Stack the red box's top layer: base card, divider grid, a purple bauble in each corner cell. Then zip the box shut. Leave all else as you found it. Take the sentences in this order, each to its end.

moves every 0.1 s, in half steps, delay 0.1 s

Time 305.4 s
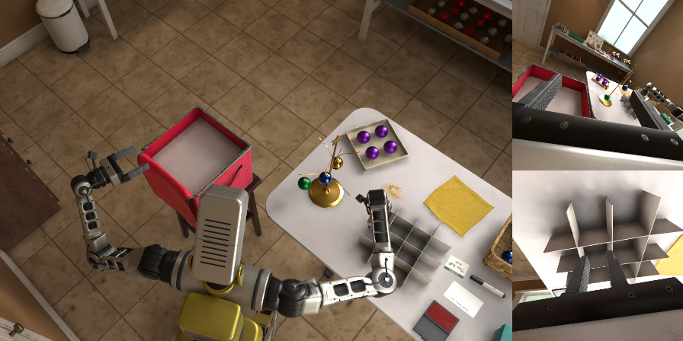C560 R612927429526596487551498586030e590879363 L392851466583507556555469422110e352907395

R563518506492514493500
R522506504
hold
hold
hold
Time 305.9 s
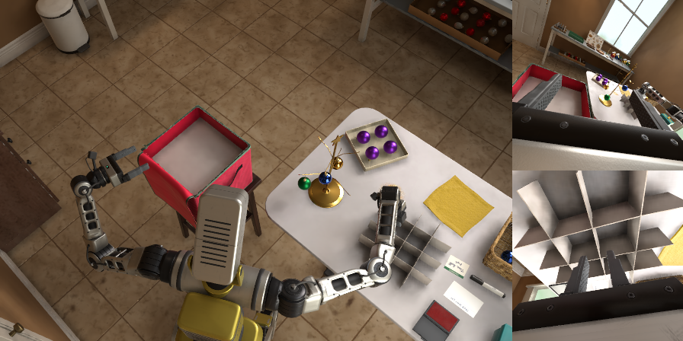C560 R623930430528594480559500581030e587880372 L392851466583507556555469422110e352907395

hold
R508528494
R516558488500502500500
R521572485
R519568487
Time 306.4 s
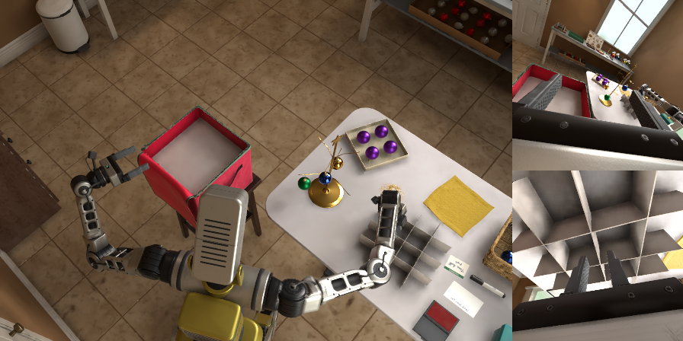C560 R625938428528594479559500581030e587882371 L392851466583507556555469422110e352907395

R514552489
R511534493
R505516497
hold
hold
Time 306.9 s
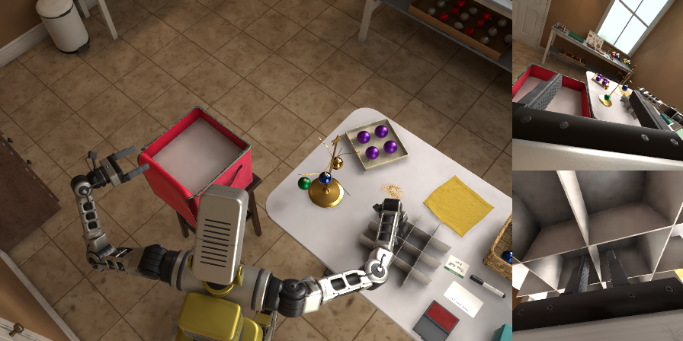C560 R628948426528594479559500581030e585886371 L392851466583507556555469422110e352907395

R500500500500500500470
hold
hold
hold
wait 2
R498466499 L535522500
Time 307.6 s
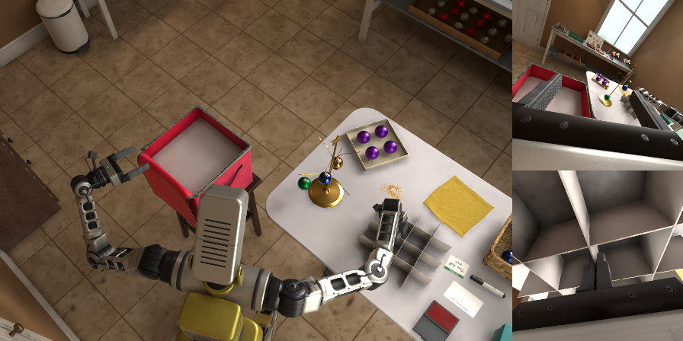C560 R628948426528594480559500581001e585886371 L392851466583507556555469422110e352907395

R496434499 L573542501
R487416494 L589552501
R472418490 L587550501
R451420481 L587550501
R434422476 L587552501
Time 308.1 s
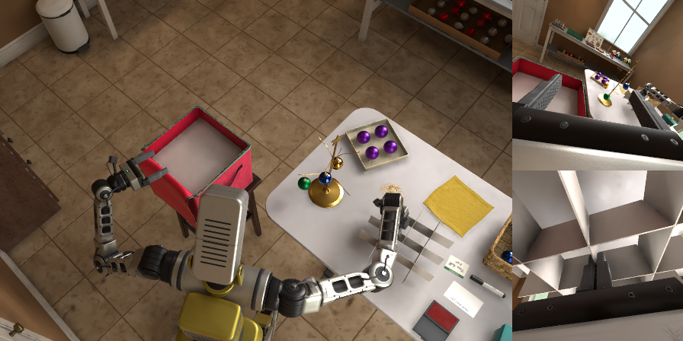C560 R625933425528594480559500581001e588880367 L409861466583507556555469422110e357914392

R426424474 L587552501
R424426475 L581548501
R428430476 L550530500
R433434478e506464485 L517512499
R437438479e508442486
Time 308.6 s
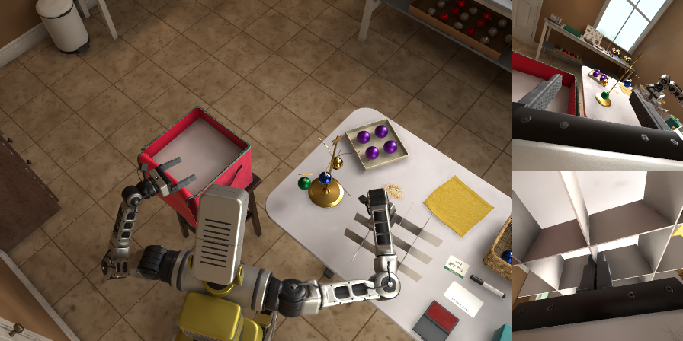C560 R606913419528594480559499581001e591874359 L429873467583507556555469422110e362919390

R439442480e505434485 L500500500e500500500
R441444480e501436488 Le502500501
R443444481e498438493
R443444481e495434488
R439442480e492432493
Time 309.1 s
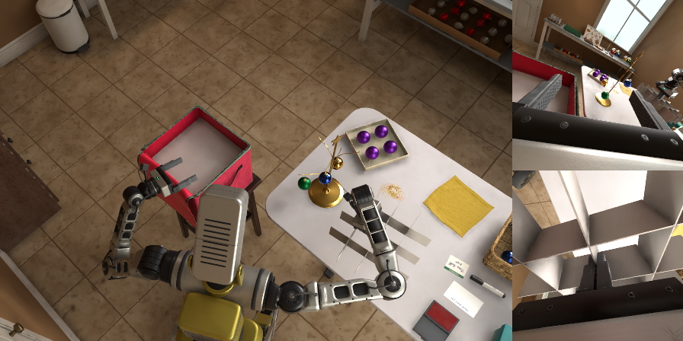C560 R591898413528594480559500581001e592859355 L430873467583507556555469422110e362919389

R432434478e487428494
R426426474e481420494
R424424473e476422495
R424424475e472422496
R424424475e466422496
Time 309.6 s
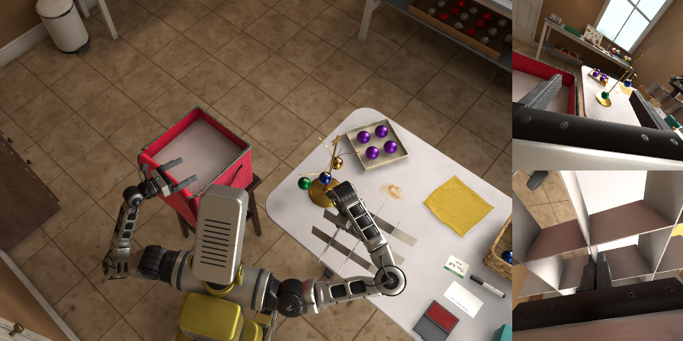C560 R573880407528594480559500581001e588840354 L430873467583507556555469422110e362920390

R424424475e462424495
R422424475e456424495
R431434480e458434494
R460460488e474462496
R486486498
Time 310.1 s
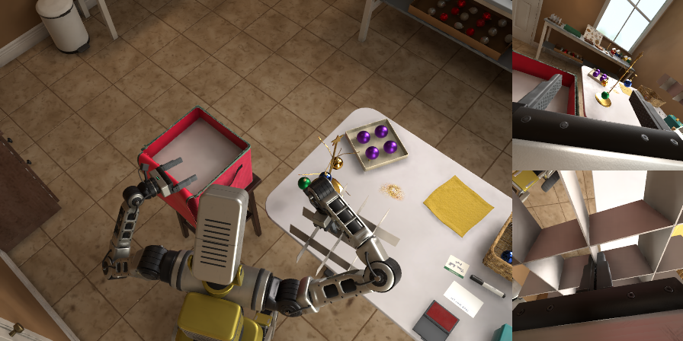C560 R553861400528594480559500581001e578820352 L430873467583507556555469422110e362920390

hold
hold
hold
R500500500 B500500505
B500500513
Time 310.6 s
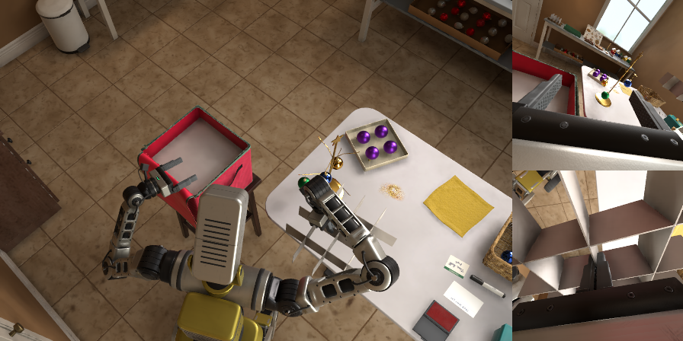C560 R551859400528594480559500581001e577819352 L430873467583507556555469422110e362920389

B500500523
L498500501 B500500531
R499500502 B500500539
L498500499 B500500547
B500500554
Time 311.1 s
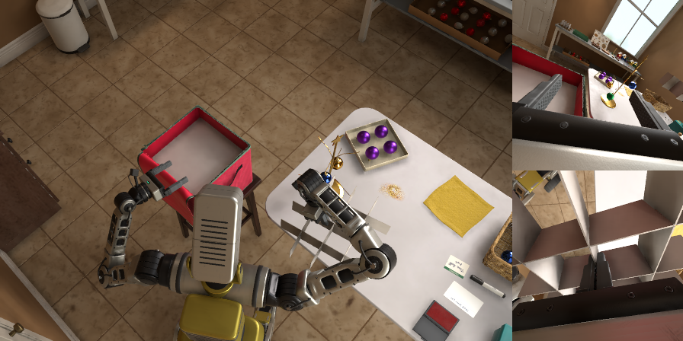C560 R547859408529594482552500586001e576819363 L419873463577507563562469428110e359920380

B500500561
B500500566
L498500499 B500500571
B500500576
R498498499 B500500580
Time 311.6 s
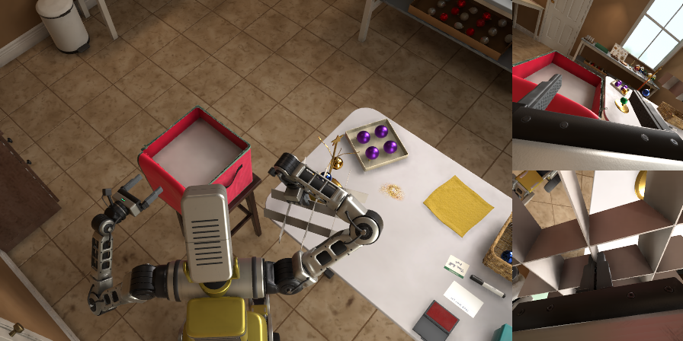C560 R531859426533594489531500595001e570819389 L394873451561507579577469444110e354920356

R498500499502500501500 B500500582
B500500583
R500500500 B500500584
B500500585
B500500584
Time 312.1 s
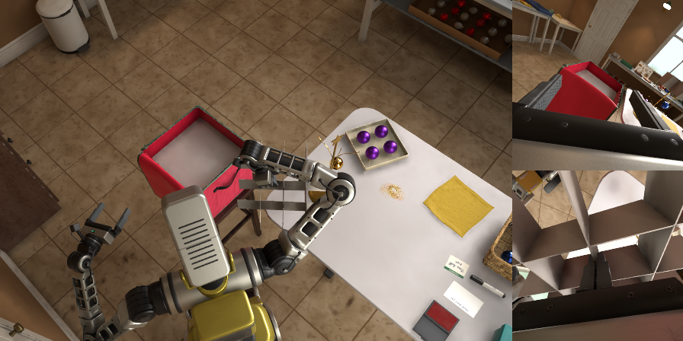C560 R504859443534594500501500600001e553819419 L367873426534507594590469469110e357920324

B500500581
B500500578
B500500575
B500500570
B500500565
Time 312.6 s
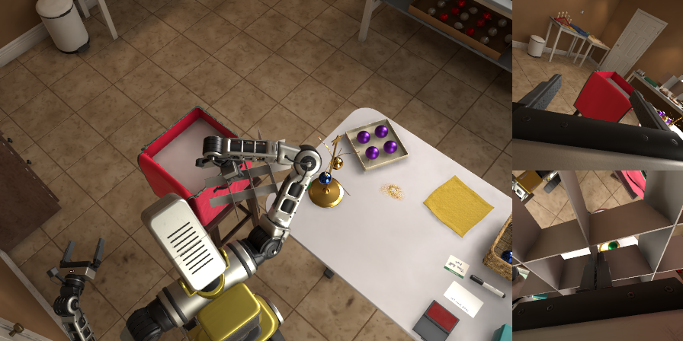C560 R475859452532594510471500596001e528819443 L348873395505507600595469497110e369920294

B500500559
B500500552
R502500501 B500500545
L501500502 B500500537
B500500529
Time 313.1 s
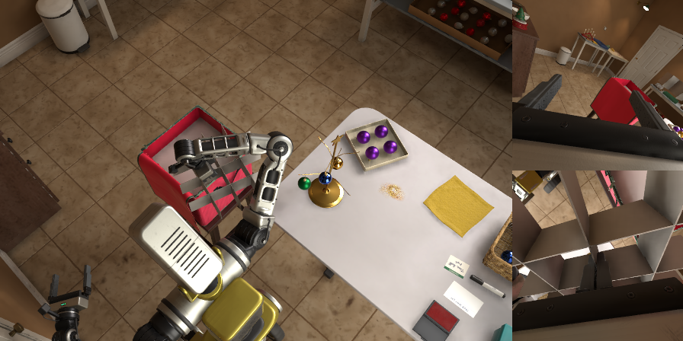C560 R453859453530594517452500588001e507819455 L341873370485507599594469517110e383920276

B500500520
B500500512
R502498501 L499500502
hold
hold
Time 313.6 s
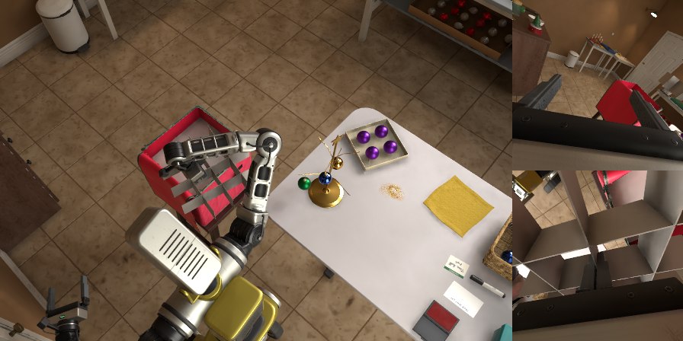C560 R446859452528594519446500584001e500819458 L340873362478507597592469523110e388920271

hold
R485518535501496498500
R473536571499490496500
R466546588499488496500
R466544586501488498500e476518518
